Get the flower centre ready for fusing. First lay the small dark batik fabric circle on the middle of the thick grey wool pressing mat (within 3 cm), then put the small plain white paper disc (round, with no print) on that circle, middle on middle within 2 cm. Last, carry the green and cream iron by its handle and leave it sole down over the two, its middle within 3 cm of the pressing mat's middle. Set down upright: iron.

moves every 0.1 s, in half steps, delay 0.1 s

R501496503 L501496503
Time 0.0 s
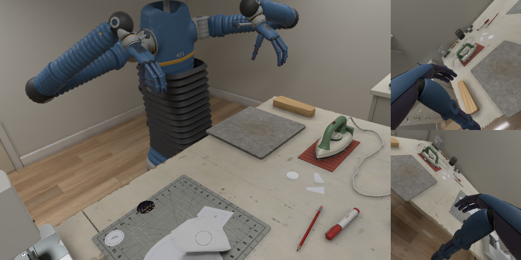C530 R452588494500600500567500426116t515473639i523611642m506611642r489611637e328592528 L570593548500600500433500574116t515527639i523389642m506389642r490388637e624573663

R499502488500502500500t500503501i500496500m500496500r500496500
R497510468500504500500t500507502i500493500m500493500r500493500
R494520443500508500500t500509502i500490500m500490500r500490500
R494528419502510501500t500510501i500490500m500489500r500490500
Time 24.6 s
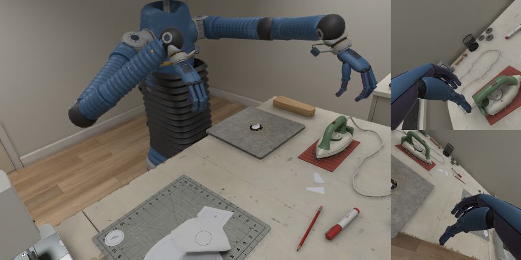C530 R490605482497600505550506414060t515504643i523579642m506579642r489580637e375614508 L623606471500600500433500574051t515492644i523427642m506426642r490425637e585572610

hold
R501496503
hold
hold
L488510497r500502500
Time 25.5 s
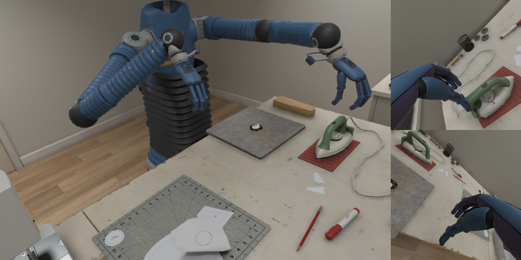C530 R490605482497600505550506414060t515504643i523579642m506579642r489580637e375614507 L616614466500600500434500575047t515489644i523428642m506427642r490427637e581574606

L476546490t500499500i501500500m500500501e467526475
L488544497t500502499i500499500m500501500
L493542501t500505499
L497538503
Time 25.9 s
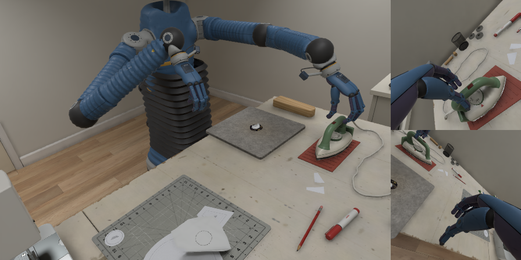C530 R490605482497600505550506414060t515504643i523579642m506579642r489580637e375614507 L613625464500600500434500575045t515488644i523428642m506428642r490427637e579579605

L498530504
R501496503 L498516504
hold
hold
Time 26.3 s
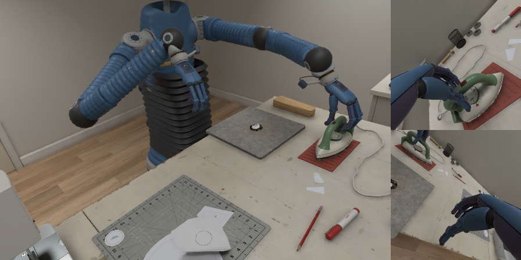C530 R490605482497600505550506414060t515504643i523579642m506579642r489580637e375614507 L612629463500600500434500575046t515489644i523428642m506428642r490427637e579582605

Lt500498500i500501500m500501500r500502500
Lt500495500i500504500m500505500r500505500
hold
Lt500495500i500504500m500505500r500505500
Lt500501500i500504500m500505500r500505500
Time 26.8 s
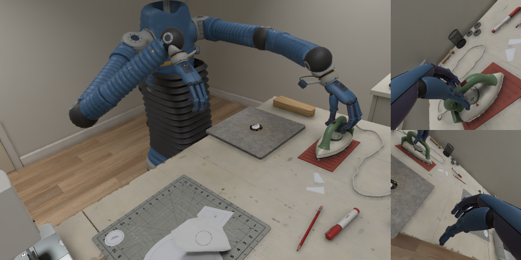C530 R490605482497600505550506414060t515504643i523579642m506579642r489580637e375614507 L612629463500600500434500575039t515485644i523431642m506432642r490431637e579582605

Li500504500m500505500r500505500
Li500504500m500505500r500505500
Li500504500m500505500r500505500
Li500504500m500505500r500505500
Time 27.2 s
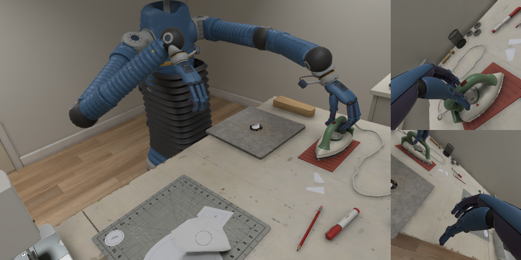C530 R490605482497600505550506414060t515504643i523579642m506579642r489580637e375614507 L612629463500600500434500575034t515486644i523437642m506439642r490438637e579582605

Li500504500m500505500r499500500
Li500504500m500505500r500499500
Li500504500m500499500
Li500504500m500499499
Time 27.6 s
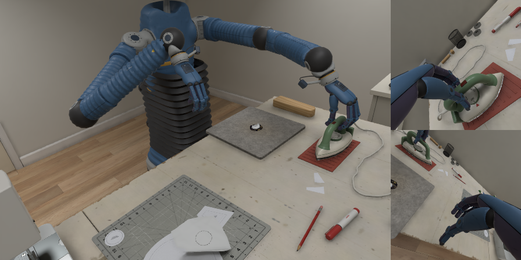C530 R490605482497600505550506414060t515504643i523579642m506579642r489580637e375614507 L612629463500600500434500575030t515487644i523441642m506443643r489438638e579582605

Lt500495500i500502499m500503498r500501499
Lt501483501i499506497m500508497r500503499
Lt501473501i498512495m500510497r500504499
L500492504t501471500i498514494m500510496r500504499
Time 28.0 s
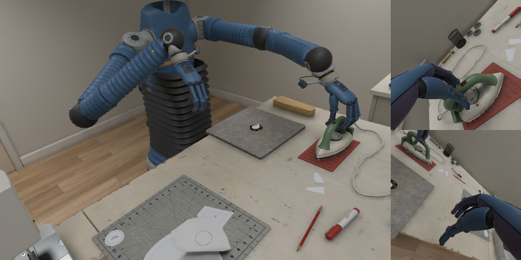C530 R490605482497600505550506414060t515504643i523579642m506579642r489580637e375614507 L612629463500600500434500575027t515484644i523443642m506443642r490439637e579582605

L500478504t501474499i498516494m499512495r500505498
L500460504i498517493r500507498
L499442506
L498430505i497518492
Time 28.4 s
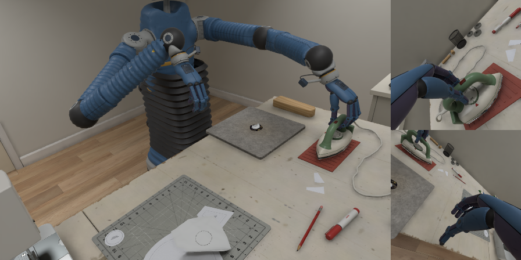C530 R490605482497600505550506414060t515504643i523579642m506579642r489580637e375614507 L613627463500600500434500575017t515475646i523442643m505445643r489439638e579580605

R498496504 L498440505
L498454505
L500476504
L500486504
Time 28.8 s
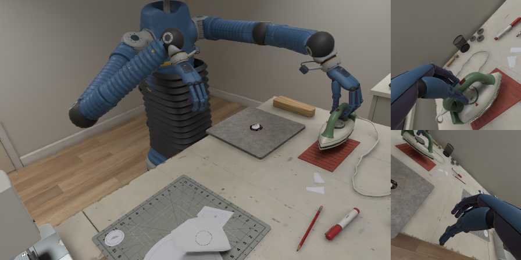C530 R490605482497600505550506414060t515504643i523579642m506579642r489580637e375614507 L612616463500600500434500575017t515475646i523442643m505445643r489440638e578575604

hold
hold
hold
hold
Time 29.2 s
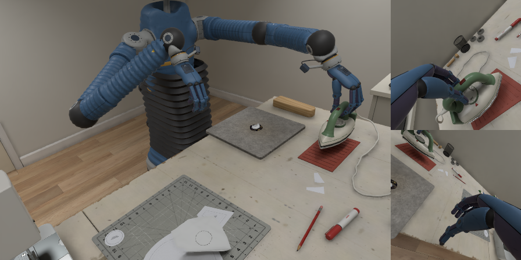C530 R490605482497600505550506414060t515504643i523579642m506579642r489580637e375614507 L613616463500600500434500575017t515475646i523442642m505445643r489440638e578575604

hold
L484490517t499480498
L464490532e535506529
L448490549e554506541
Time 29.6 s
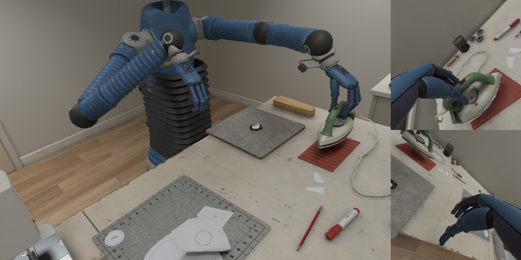C530 R490605482497600505550506414060t515504643i523579642m506579642r489580637e375614507 L610616465500600500434500575016t515475646i523442642m505445643r489440638e580575606

L433490558e553506547
L424492563e548508545
L422490564e540504539
L421492566e533506534
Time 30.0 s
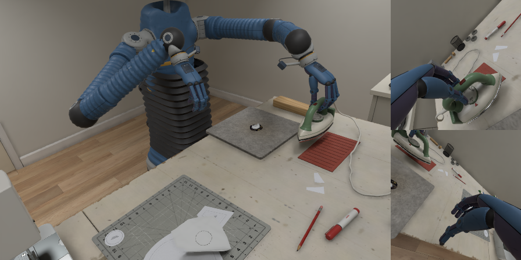C530 R490605482497600505550506414060t515504643i523579642m506579642r489580637e375614507 L596615477501600499434501575016t515475646i523442642m505445643r489439638e594576617

L423490567e528506530
L424488565m501510495r501507497e522504525
L422490564e517502521
L421488566e515500520
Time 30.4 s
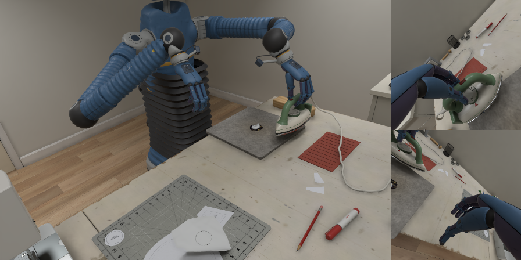C530 R490605482497600505550506414060t515504643i523579642m506579642r489580637e375614507 L580615490501600499434501575016t514475646i523442642m506445643r490439638e602576626

L421490566e512502516
L422490564e507502510
L424492563e507504510
L435500554e503508503
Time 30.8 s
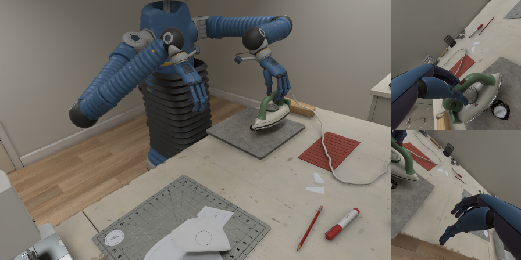C530 R490605482497600505550506414060t515504643i523579642m506579642r489580637e375614507 L563615503500600499434501575016t514475646i523442642m507445643r490439638e606575631

L450514544e502514501
L471526527e499520497
L489534510e496524494
L498530504e496522494
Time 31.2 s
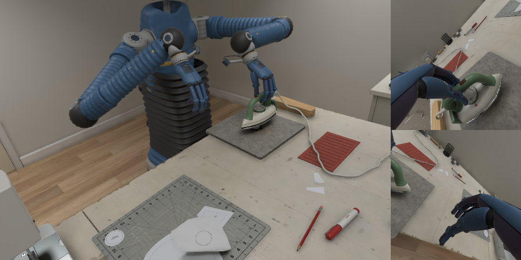C530 R490605482497600505550506414060t515504643i523579642m506579642r489580637e375614507 L554620511500600500434500575016t514475646i523442642m507445643r490439638e607578633

L499520502e497518497
L498516504e497516497
L498516504t501485499i498514495m499507497r500505498e494514493
L500512504t500495500i499505499m500502499r500502499
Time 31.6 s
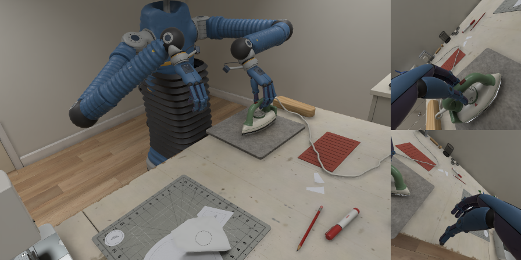C530 R490605482497600505550506414060t515504643i523579642m506579642r489580637e375614507 L554627510500600500434500575016t514475646i523442642m507446643r490439638e608581633

Lt501501500i500499500m500498501r500499500
Lt500504500i500497500m501496501
L499490502i500498500m500497501r500498500
Lt500501500i500499500m500498500r500499500
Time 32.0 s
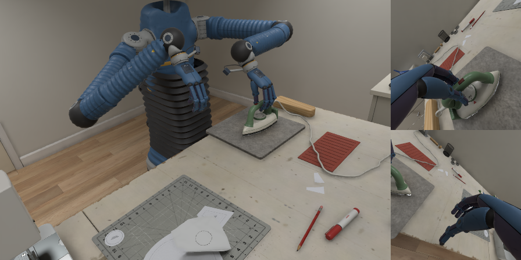C530 R490605482497600505550506414060t515504643i523579642m506579642r489580637e375614507 L554628510500600500434500575020t514477646i523440643m507444644r490437639e608582633

Lt500503500i500497500m500497499r500498499
Lt501509499i500492499m500492498r500494499
Lt501516498i499487499m499485498r500490499
Lt501513498i500490500m499483498
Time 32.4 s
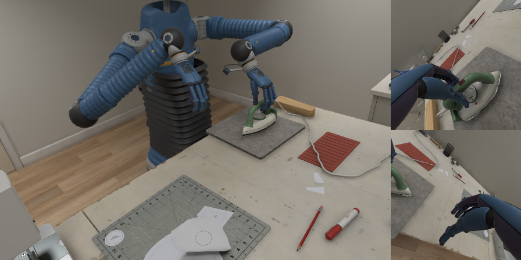C530 R490605482497600505550506414060t515504643i523579642m506579642r489580637e375614507 L554628510500600500434500575033t514483646i523434642m507437643r490433638e607582633

Lt500506499i500496500m499491499r500496500
Lm500499500
Lt500498500m500503501r500501500
Lt500498500
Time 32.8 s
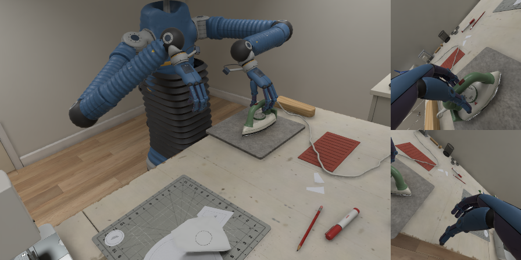C530 R490605482497600505550506414060t515504643i523579642m506579642r489580637e375614507 L554628510500600500434500575050t515492644i523428642m506427642r490427638e607582632

Lt500497500
Lm500501500
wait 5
L500492504
hold
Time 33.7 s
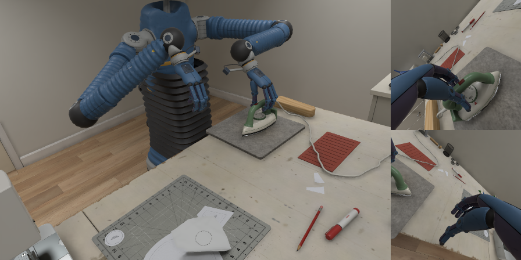C530 R490605482497600505550506414060t515504643i523579642m506579642r489580637e375614507 L554628510500600500434500575047t515489644i523428642m506428642r490427638e607582632

hold
hold
L501476503t500503500i500497500m500497500r500497500
L500454504t500507499i500494500m500493500r500493500
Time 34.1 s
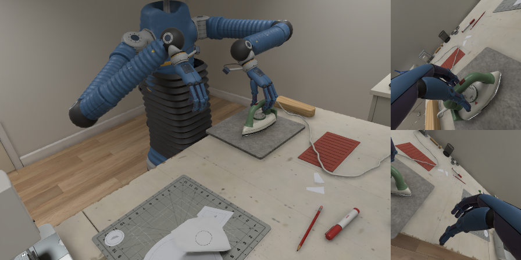C530 R490605482497600505550506414060t515504643i523579642m506579642r489580637e375614507 L554627511500600500434500575047t515489644i523428642m506428642r490427638e608582633

L500430504t500510499i500491500m500490500r500490500e494468493
L503418508t500509498i500491500m500491500r500491500e495460496
L514410523t500506499e506456511
L525418542t500501500i500499500m500499500r500499500
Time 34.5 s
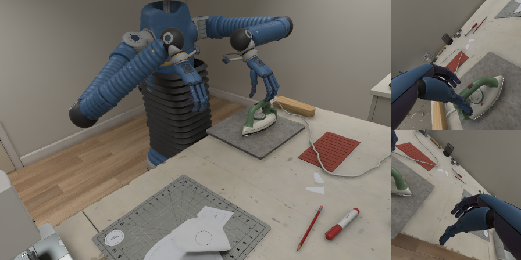C530 R490605482497600505550506414060t515504643i523579642m506579642r489580637e375614507 L554615511500600500434500575065t515499643i523419642m506418642r490417638e607575633

L540438563t500503499i500498500m500498500r500498500
L546456575t500506499i500494500m500494500r500494500
L549466576t500509499i500491500m500491500r500491500e539492565
L544470569t500510502i500492500m500492500r500492500e535492564
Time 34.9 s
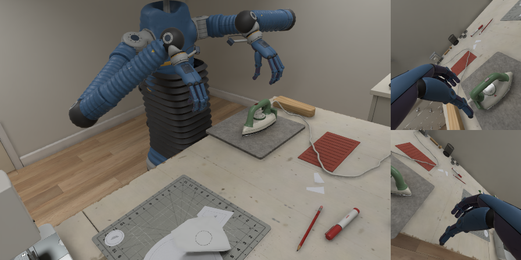C530 R490605482497600505550506414060t515504643i523579642m506579642r489580637e375614507 L562602523500600500434500575073t515502642i523414642m506414642r490414638e614570644

L531476553e524496545
L521486537e514500528
L511492520m500499500
L503496508
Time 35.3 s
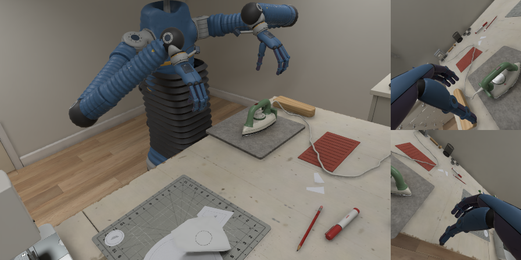C530 R490605482497600505550506414060t515504643i523579642m506579642r489580637e375614508 L569597534500600499434500575090t515512644i523407642m506407642r490406638e620568655

L501496503500502500500
hold
L500496504500500500500
hold
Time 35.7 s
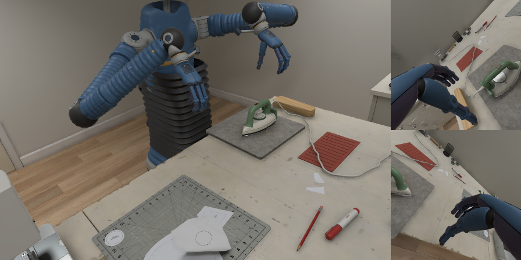C530 R490605482497600505550506414060t515504643i523579642m506579642r489580637e375614507 L570597535500600500434500575091t515512644i523407642m506406642r490406638e621568656

hold
hold
hold
hold
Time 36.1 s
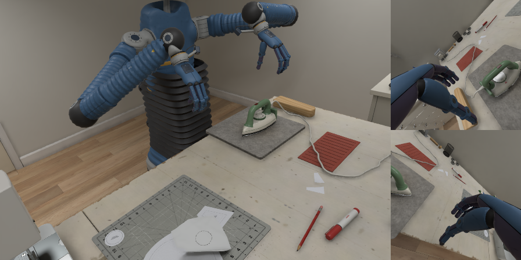C530 R490605482497600505550506414060t515504643i523579642m506579642r489580637e375614507 L570597535500600500434500575091t515512644i523407642m506406642r490406638e621568656

hold
hold
hold
hold
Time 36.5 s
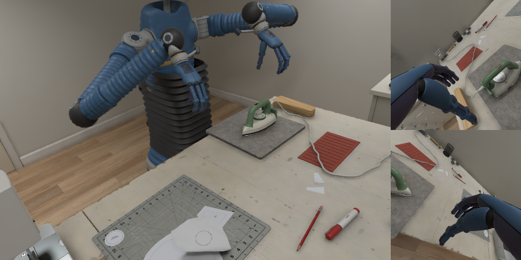C530 R490605482497600505550506414060t515504643i523579642m506579642r489580637e375614507 L570597535500600500434500575091t515512644i523407642m506406642r490406638e621568656

done
